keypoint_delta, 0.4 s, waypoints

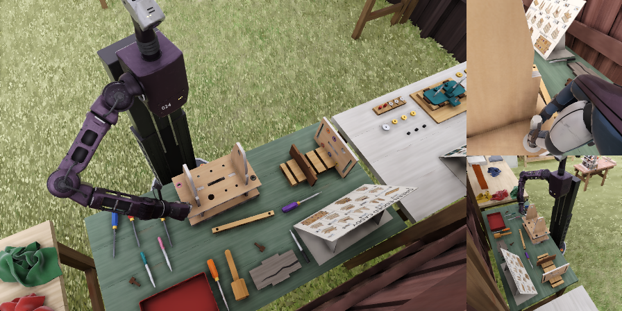R -171 1130 415, 18 86 49, 95 -2 -32, 2, tips 14 28 104, 14 48 106, 5 38 52, -9 36 47, -18 35 43. Base. Camera 1300, 1 87 50, 100 -1 0

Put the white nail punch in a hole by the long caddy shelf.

R500507499504500499496500503t502512496i501489496m500500500r500499501l500500500 B500500500
